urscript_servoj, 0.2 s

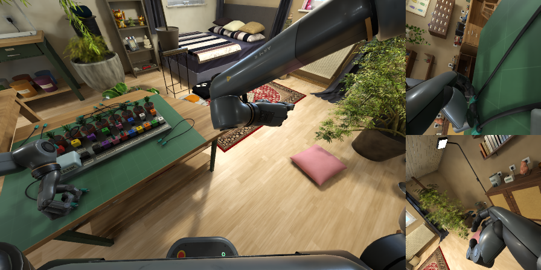R joints 141 45 -134 117 -97 101 38, 501 -245 264, 83 -43 -35, -47 -88 -1, 5, tips 17 31 107, 25 62 109, 6 44 75, -13 40 66. L joints 73 98 -122 83 -46 99 -31, 282 443 4, -11 -59 -80, 99 3 -15, 3, tips 17 -32 107, 25 -60 108, 6 -44 73, -13 -41 65. Torso joints 512. Base. Head -1 47. Camera 129 -3 526, 68 -2 -74, -3 -100 0
servoj([2.4608, 0.7866, -2.3320, 2.0415, -1.7015, 1.7556, 0.6710]) # right
rq_move(240) # right
set_thumb([0.017, 0.031, 0.107]) # right
set_index([0.025, 0.062, 0.109]) # right
set_middle([0.006, 0.044, 0.075]) # right
set_ring([-0.013, 0.040, 0.066]) # right
servoj([1.2670, 1.7119, -2.1234, 1.4433, -0.8000, 1.7288, -0.5479]) # left
rq_move(248) # left
set_thumb([0.017, -0.032, 0.107]) # left
set_index([0.025, -0.060, 0.108]) # left
set_middle([0.006, -0.044, 0.073]) # left
set_ring([-0.013, -0.041, 0.065]) # left
set_torso([0.512])
set_base([0.000, 0.000, 0.0000])
set_head([-0.0259, 0.8275])

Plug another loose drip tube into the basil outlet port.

rq_move(241) # right
servoj([1.2656, 1.7114, -2.1230, 1.4376, -0.8000, 1.7318, -0.5533]) # left
rq_move(239) # left
set_thumb([0.017, -0.030, 0.108]) # left
set_index([0.025, -0.062, 0.109]) # left
